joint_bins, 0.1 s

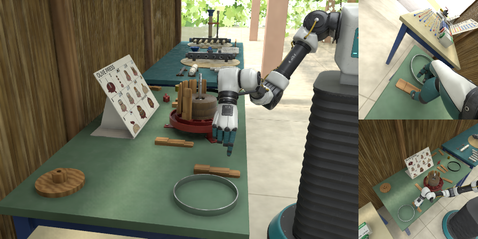R joints 31 24 93 34 -84 -14, 570 -337 95, 0 0 -100, 95 30 0, 26, tips 15 18 124, 15 75 125, 6 44 74, -10 41 66, -22 39 59. Torso joints 303. Base. Camera 1488 -35 560, -83 -43 -36, -47 89 0

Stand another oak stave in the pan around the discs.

126 127 124 127 133 125 69 128 128 128 128 128 128 128 128 128 128 128 128 128 128 128 128 128 128 128
